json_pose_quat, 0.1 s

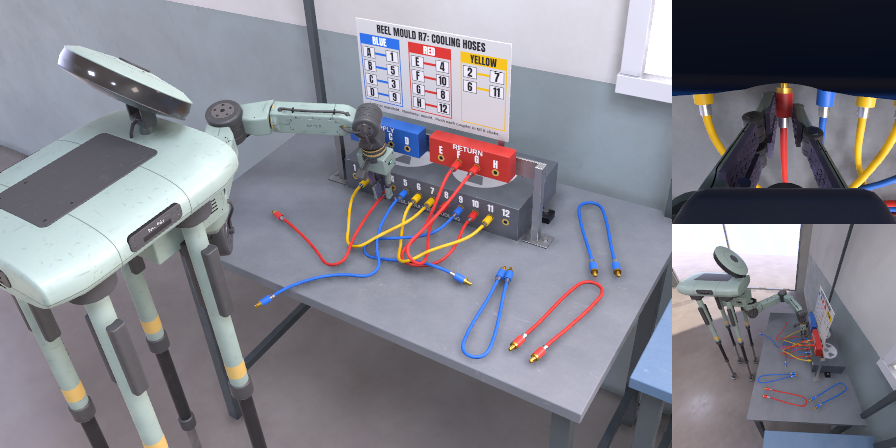R 745 -126 63, 19 1 -98, 1 -100 0, 16. Base. Camera -596 -1094 1210, 61 52 -60, 59 -80 -11
{"arm": {"position": [0.745, -0.126, 0.063], "rotation": [0.002, -0.995, -0.006, -0.097], "gripper": 0.016}, "base": [0.000, 0.000, 0.000]}

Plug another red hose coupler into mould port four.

{"arm": {"position": [0.757, -0.126, 0.063], "rotation": [0.004, -0.994, -0.006, -0.105], "gripper": 0.000}}
